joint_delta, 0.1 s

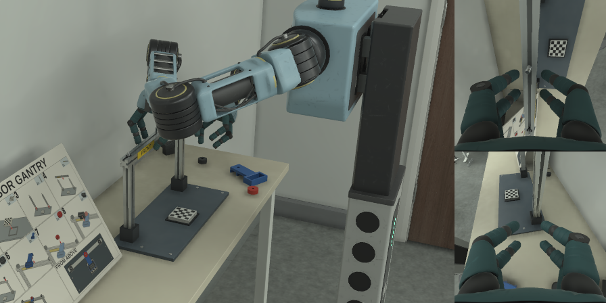R joints 5 57 -35 110 100 -46 20, 392 -120 129, 14 81 -57, 98 -18 0, 32, tips 19 -24 131, 19 24 131, -19 24 131, -19 -24 131. L joints 65 51 -72 120 -111 93 -116, 430 170 227, 13 0 -99, -99 1 -13, 32, tips 19 24 131, 19 -24 131, -19 -25 131, -19 24 131. Torso joints 755. Base. Camera -283 1666 924, 30 -87 -40, -94 -34 4

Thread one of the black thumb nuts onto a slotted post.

R500500500500500500500501t500501500i500500500m500500500r500500500 L507500506503509509502496t500497500i500504500m500505499r500496500 B500500500
